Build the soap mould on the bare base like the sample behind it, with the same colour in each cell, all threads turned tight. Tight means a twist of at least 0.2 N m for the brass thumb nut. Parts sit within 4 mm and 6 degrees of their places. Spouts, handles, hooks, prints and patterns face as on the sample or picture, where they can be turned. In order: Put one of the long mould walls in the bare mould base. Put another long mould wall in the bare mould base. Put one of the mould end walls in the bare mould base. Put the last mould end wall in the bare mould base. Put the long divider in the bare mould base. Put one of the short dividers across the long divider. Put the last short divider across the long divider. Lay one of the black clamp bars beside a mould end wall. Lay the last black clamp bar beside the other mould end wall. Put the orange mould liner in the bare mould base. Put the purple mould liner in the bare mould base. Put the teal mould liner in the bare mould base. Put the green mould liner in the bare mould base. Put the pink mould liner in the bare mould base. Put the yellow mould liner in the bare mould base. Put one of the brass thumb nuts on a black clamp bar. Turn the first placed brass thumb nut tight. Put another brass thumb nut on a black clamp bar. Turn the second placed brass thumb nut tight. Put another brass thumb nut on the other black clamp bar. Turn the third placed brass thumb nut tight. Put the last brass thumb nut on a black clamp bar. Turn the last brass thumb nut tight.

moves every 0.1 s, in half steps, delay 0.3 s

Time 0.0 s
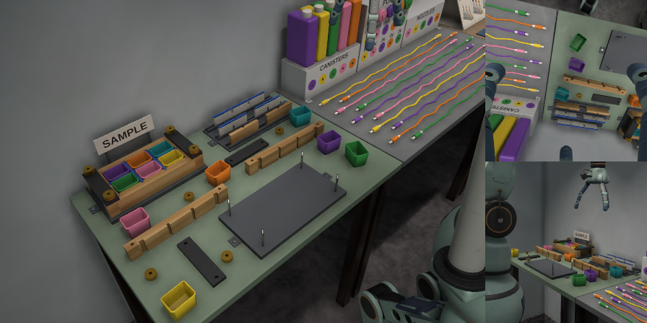C542 R565592464500600500407500463142t500418647i571541647m429541647e617507398

hold
B500502502
B499506507
B498512513
B497518519
B496523525
B496527530
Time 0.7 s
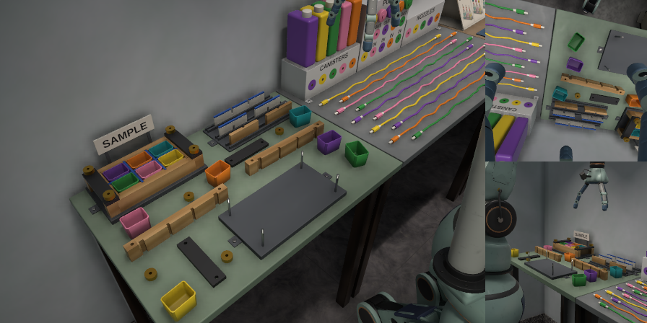C542 R563592463500600500408500462142t500418647i571541647m429541647e616507397

B495531534
B494533537
B494535539
B494534538
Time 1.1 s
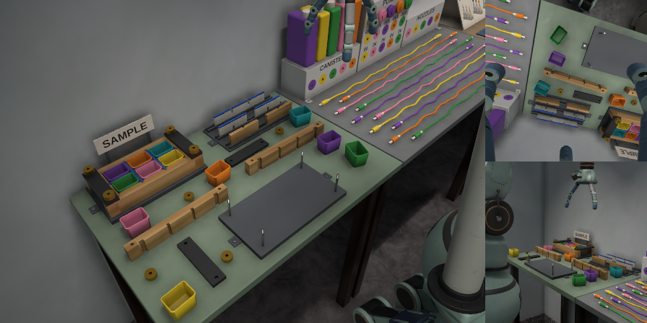C542 R548592452500600500411500454142t500418647i571541647m429541647e607507392

B494533537
B494532535
B495530533
B496525528
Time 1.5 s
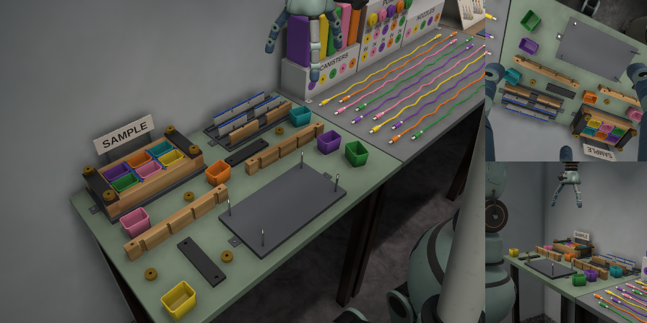C542 R527592434500600500417500444142t500418647i571541647m429541647e593507382

B496521523
B497516518
B498510512
hold
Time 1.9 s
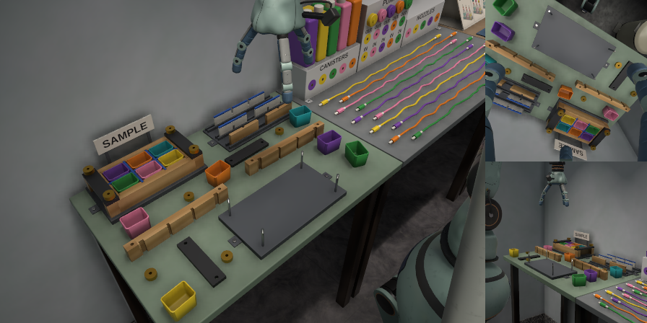C542 R512592418500600500423500436142t500418647i571541647m429541647e583507372

hold
hold
hold
hold
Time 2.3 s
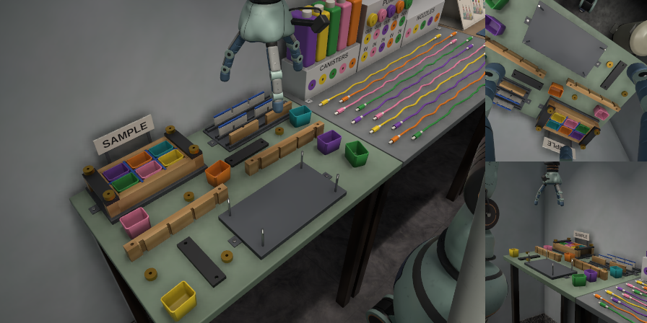C542 R509592413500600500425500434142t500418647i571541647m429541647e579507367

hold
hold
R494508498500494500500t500504500i496498500m504498500
R484520494500486500500t500512500i490494500m510494500
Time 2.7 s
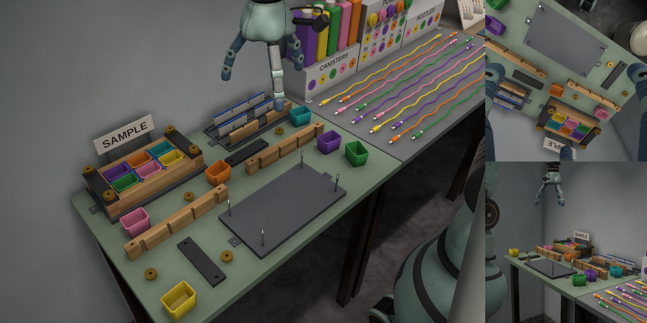C542 R509592413500600500425500434142t500418647i571541647m429541647e579507368

R471536489500474500500t500512500i490494500m510494500
R457552485500462500500t500509499i491495499m509495499
R443570481500450500500t500506500i491495500m509495500
R434582476500440500500t500505500i490495500m510495500
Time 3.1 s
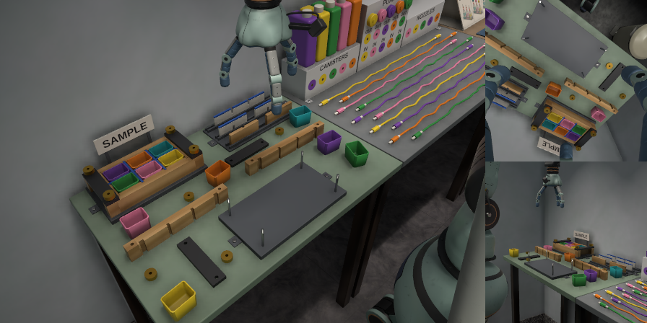C542 R507595412500600500430500429130t500427647i563537647m437536647e578508368

R428586474500436500500t500506500i490494500m510494500
R430584475500436503500t500507500i490494500m510494500
R432584475500438503500t500508500i490494500m510494500
R430586475500438503500t500508500i490494500m510494500
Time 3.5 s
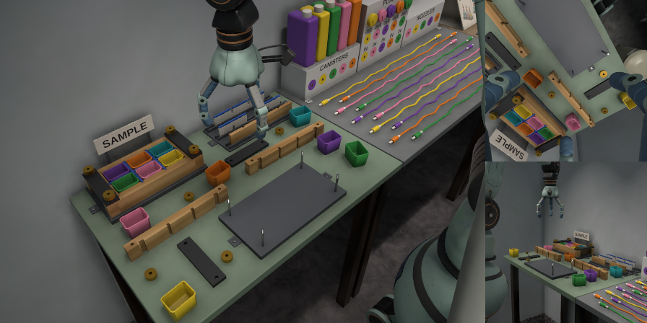C542 R494611408501600500464500407107t500435647i552530647m448530647e567512373

R428586474500436503500t500508500i490494500m510494500
R430584475502436501500t500508500i490494500m510494500
R431584477502438501500t500508500i489494500m511494500
R431584477499440502500t500511500i495497500m505497500
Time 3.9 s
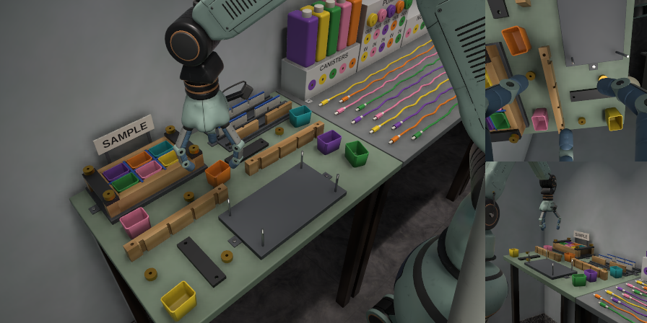C542 R478630402501600500511500401082t500445647i540523647m460523647e550520378

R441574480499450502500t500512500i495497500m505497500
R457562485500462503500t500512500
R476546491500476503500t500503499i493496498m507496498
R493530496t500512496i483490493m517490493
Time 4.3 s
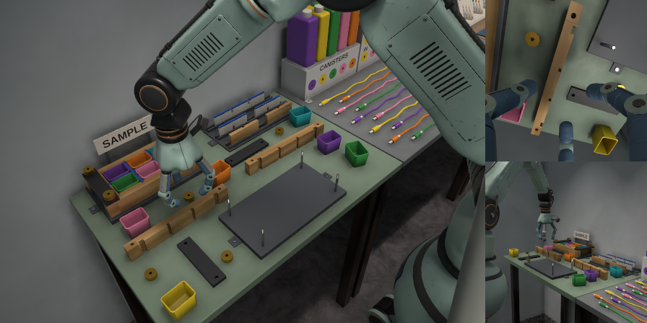C542 R463648397501600500554499416058t500457647i530517647m470517647e532533379

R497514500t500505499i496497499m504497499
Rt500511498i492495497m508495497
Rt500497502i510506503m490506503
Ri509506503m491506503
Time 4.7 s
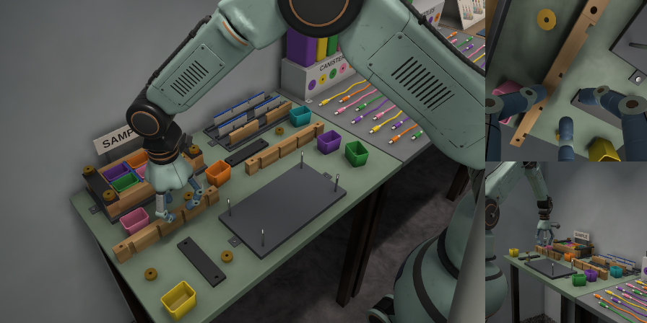C542 R459657395500600500566500425033t500469645i518511643m482511643e525541380

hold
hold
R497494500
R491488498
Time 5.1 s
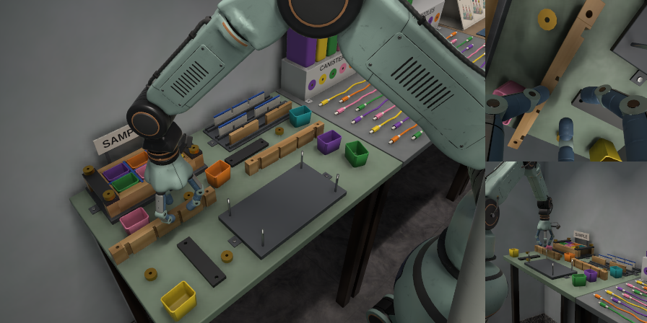C542 R459657395500600500566500425044t500469646i525515646m475515646e525541380

R477492496
R465502495
R470510496
R481512497
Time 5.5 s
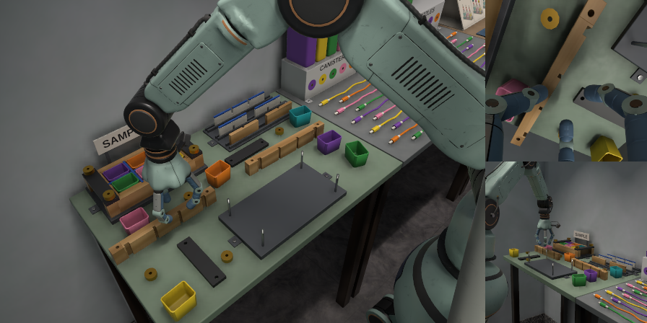C542 R457656395500600500566500425047t500468646i527516647m473516647e525541380

hold
R498502499
hold
hold
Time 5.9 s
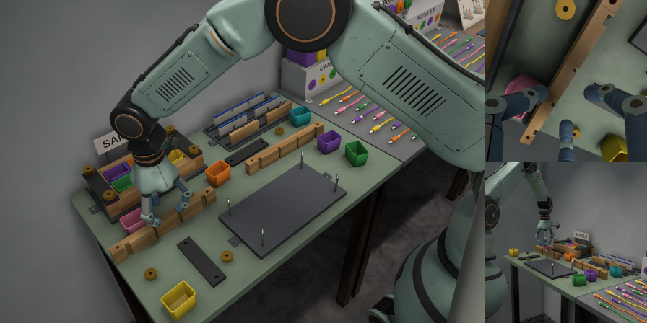C542 R452658394500600500566500425047t500468646i527516647m473516647e521545379

R500512503
R502526504
R500538503
R499542502
R499538502
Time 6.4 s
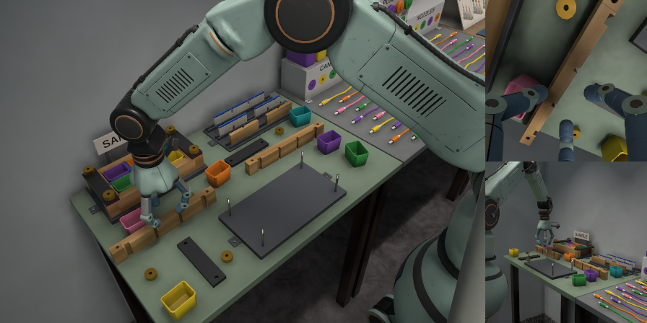C542 R452659394500600500566500425047t500468646i527516647m473516647e521546379

R502530501
R502516501
hold
hold
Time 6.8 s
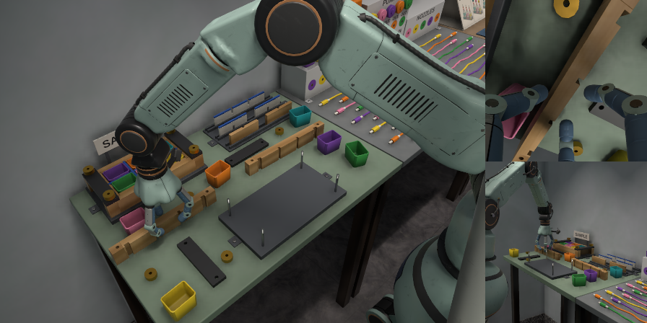C542 R451667395500600500566500425047t500468646i527516647m473516647e518550380

Rt500505500i496497500m504497500
hold
Rt500505500i496497500m504497500
Rt500505500i495497500m505497500
Rt500505500i495498500m505498500
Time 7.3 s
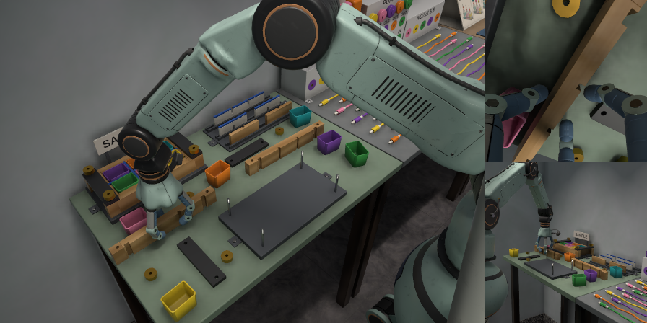C542 R452669395500600500566500425046t500469646i527516647m473516647e517551380

Rt500499500i495498500m505498500
Ri495497500m505497500
Ri495497500m505497500
Ri495497500m505497500
